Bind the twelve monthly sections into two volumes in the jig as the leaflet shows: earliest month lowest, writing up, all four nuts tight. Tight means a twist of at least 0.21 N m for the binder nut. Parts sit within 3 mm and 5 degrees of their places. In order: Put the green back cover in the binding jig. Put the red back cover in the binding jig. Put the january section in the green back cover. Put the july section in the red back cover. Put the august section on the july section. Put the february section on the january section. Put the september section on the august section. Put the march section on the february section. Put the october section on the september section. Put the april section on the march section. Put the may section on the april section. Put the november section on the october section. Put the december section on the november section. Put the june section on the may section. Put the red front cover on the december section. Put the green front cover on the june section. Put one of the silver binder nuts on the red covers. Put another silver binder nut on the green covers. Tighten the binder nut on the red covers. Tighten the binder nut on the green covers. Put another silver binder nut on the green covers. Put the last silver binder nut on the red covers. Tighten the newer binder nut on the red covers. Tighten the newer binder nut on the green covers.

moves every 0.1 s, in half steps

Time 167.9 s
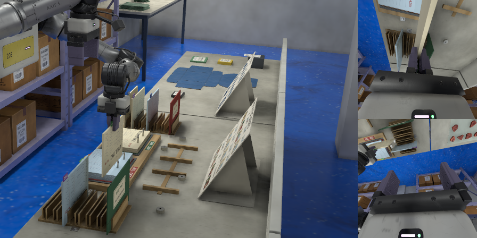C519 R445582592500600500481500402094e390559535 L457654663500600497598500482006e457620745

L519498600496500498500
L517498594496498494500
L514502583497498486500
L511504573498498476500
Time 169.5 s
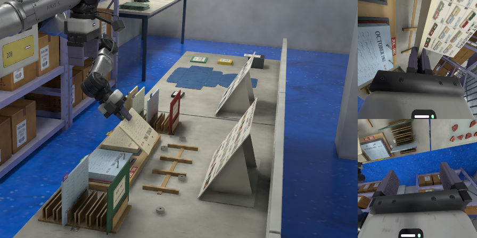C519 R445582591500600500481500402094e390559535 L464667718573568493567427491006e425618803

L472526578496502470500
L466524582494502471500
L464524583494504471500
L464524583496504472500e455468537
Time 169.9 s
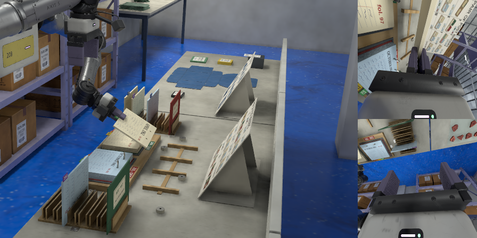C519 R445582592500600500481500402094e390559535 L457673737587548489547412493006e411613814

L466526584496504472500
L468526584494502471500
L468528582494502471500
L472530578496504474500
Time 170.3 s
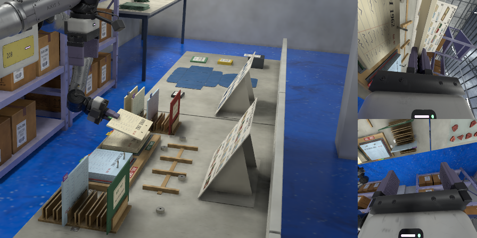C519 R445582592500600500481500402094e390559535 L449679755595528485528404496006e403608819

L479530563496502476500
L484530547496502480500
L490530523497500486500
L495526510499500490500
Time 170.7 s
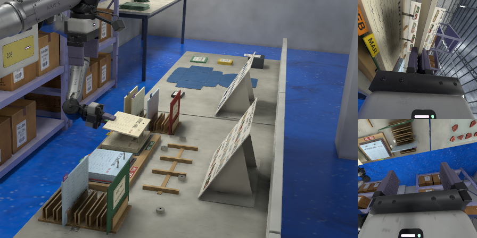C519 R445582592500600500481500402094e390559535 L445686765598513483513401498006e400611819

L500518502498500494500
L500510500500500496500
hold
hold
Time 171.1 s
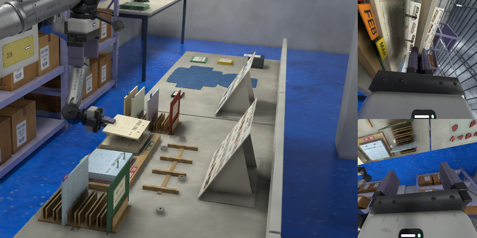C519 R445582592500600500481500402094e390559535 L445688765598510483510401498006e400614817

hold
hold
L502500500498500498500
hold
hold
